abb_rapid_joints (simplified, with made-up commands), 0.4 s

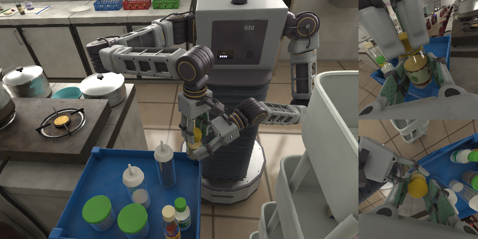R joints 92 44 -79 106 -86 102 18, 533 -155 1000, 1 -1 -100, 70 -72 1, 43. L joints 22 14 -43 116 -143 47 -7, 529 -154 922, 48 -83 -30, -87 -50 0, 52. Torso joints 260. Camera 1020 -126 1500, -73 -11 -67, -10 99 -6
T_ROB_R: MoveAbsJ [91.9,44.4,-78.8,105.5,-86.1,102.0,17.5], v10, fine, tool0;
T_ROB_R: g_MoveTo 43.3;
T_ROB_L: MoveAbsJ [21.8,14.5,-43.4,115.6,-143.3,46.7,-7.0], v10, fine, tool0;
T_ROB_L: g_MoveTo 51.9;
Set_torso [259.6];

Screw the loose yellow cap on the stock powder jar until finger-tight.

T_ROB_R: MoveAbsJ [91.9,44.9,-79.1,105.8,-86.2,100.9,55.6], v10, fine, tool0;
T_ROB_R: g_MoveTo 34.9;
T_ROB_L: MoveAbsJ [21.6,14.5,-43.6,115.6,-143.4,46.1,-7.3], v10, fine, tool0;
T_ROB_L: g_MoveTo 42.2;
Set_torso [262.1];
